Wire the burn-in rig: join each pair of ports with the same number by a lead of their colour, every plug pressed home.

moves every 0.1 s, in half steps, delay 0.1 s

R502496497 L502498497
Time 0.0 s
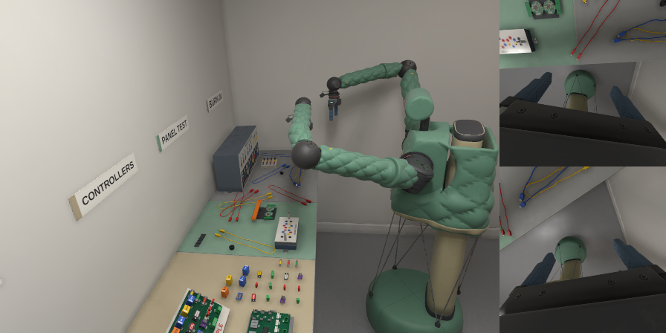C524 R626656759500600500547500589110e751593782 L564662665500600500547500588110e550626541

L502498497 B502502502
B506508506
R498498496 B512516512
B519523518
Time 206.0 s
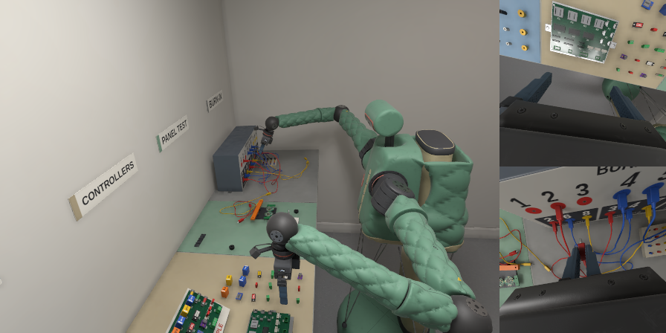C524 R498700744457590507516500599012e641654778 L514690433500600500520500598110e622685391

R468534515e460484492
R477524509e470492494
R487516505
hold
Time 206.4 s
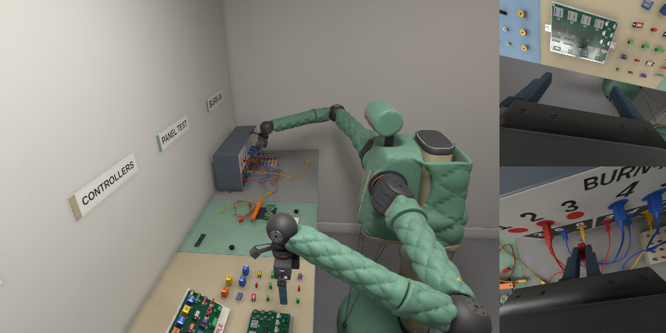C524 R491707747458590509521500598012e636653777 L514690433500600500520500598110e622685391

hold
hold
R491498503
R479498505
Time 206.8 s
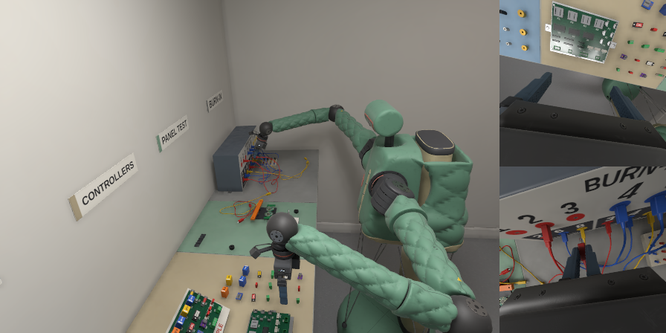C524 R491707747458590509520500598012e635653776 L514690433500600500520500598110e622685391

R468500508
R467500506
R474496506
R484496506
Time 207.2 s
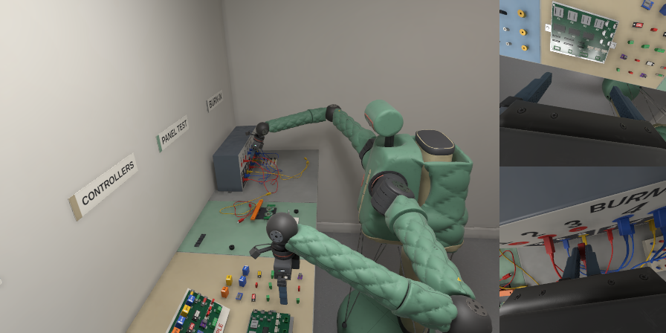C524 R484708748458590509520500598012e629651775 L514690433500600500520500598110e622685391

R491496503
R493498503
R493498503
R493498503
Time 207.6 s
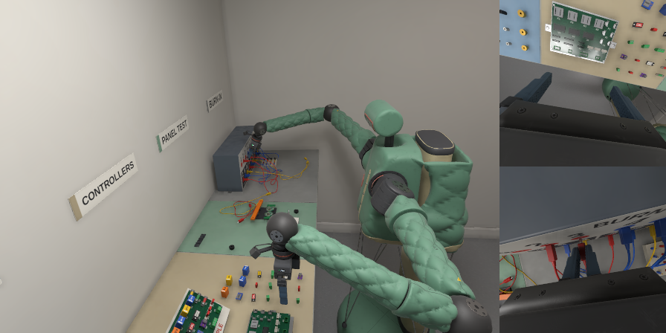C524 R481708749458590509520500598012e627651775 L514690433500600500520500598110e622685391

R495498504
hold
hold
R491500503502500504500
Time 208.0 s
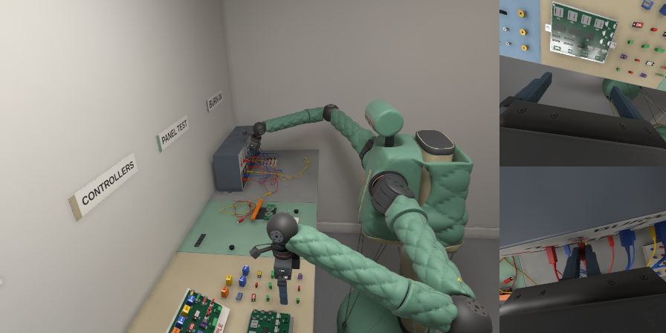C524 R481707749458591508520500598012e626651774 L514690433500600500520500598110e622685391

R485500504501500506500
R482500505500500507500e482494495
R479502505502500508500
R484502506
